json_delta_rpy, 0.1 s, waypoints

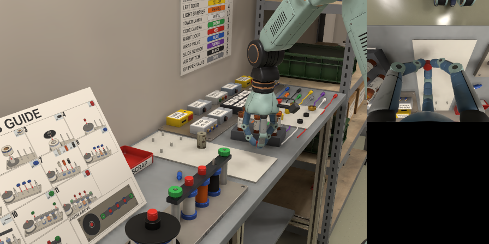R 351 -207 61, 0 1 -100, 48 87 1, 12, tips 0 -14 146, 11 7 146, -12 7 146. Base. Camera -57 858 543, 49 -80 -35, -85 -52 0

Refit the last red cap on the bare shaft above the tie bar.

{"arm": {"position": {"x": 0.0, "y": 4.9, "z": 17.6}, "rotation": {"roll": 0.3, "pitch": 0.0, "yaw": -0.6}, "grip": 0.00, "thumb": {"thumb_x": 0.0, "thumb_y": 15.9, "thumb_z": -8.8}, "index": {"index_x": -19.0, "index_y": -12.2, "index_z": -13.3}, "middle": {"middle_x": 20.9, "middle_y": -12.4, "middle_z": -14.1}}, "base": {"forward": 0.2, "left": -0.2, "turn_left": 0.0}}
